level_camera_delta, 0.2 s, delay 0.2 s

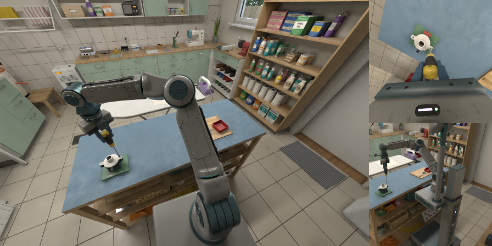R -364 449 368, 1 100 -3, 51 2 86, 31. Base. Head -18 44. Camera 707, 0 70 72, 100 0 0

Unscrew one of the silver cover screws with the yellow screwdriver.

R496468498500531499490 B500500500
